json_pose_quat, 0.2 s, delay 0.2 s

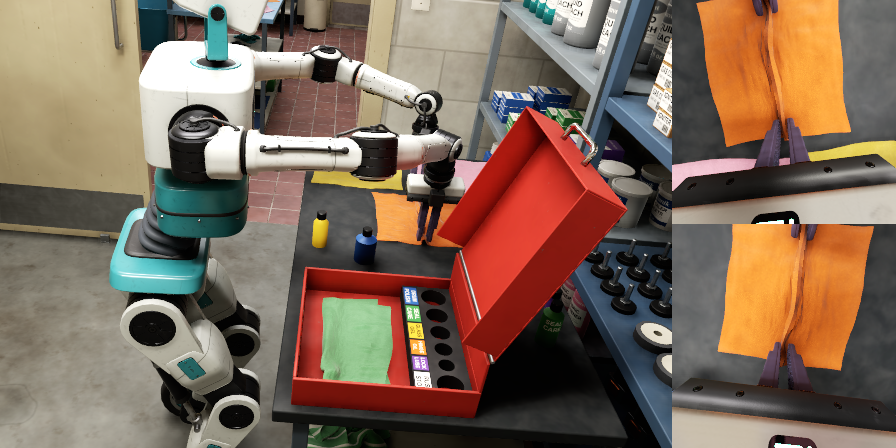R 567 -3 15, 2 14 -99, 99 -11 0, 12. L 590 197 15, -1 -14 -99, -99 11 -1, 13. Base. Camera 146 -1231 780, 14 85 -51, 99 -11 9
{"right": {"position": [0.567, -0.003, 0.015], "rotation": [0.047, -0.741, -0.667, -0.056], "gripper": 0.012}, "left": {"position": [0.590, 0.197, 0.015], "rotation": [0.052, 0.664, -0.745, 0.050], "gripper": 0.013}, "base": [0.000, 0.000, 0.000]}

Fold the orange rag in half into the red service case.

{"right": {"position": [0.568, -0.004, 0.012], "rotation": [0.045, -0.742, -0.667, -0.053], "gripper": 0.009}, "left": {"position": [0.591, 0.198, 0.012], "rotation": [0.052, 0.664, -0.744, 0.050], "gripper": 0.007}}
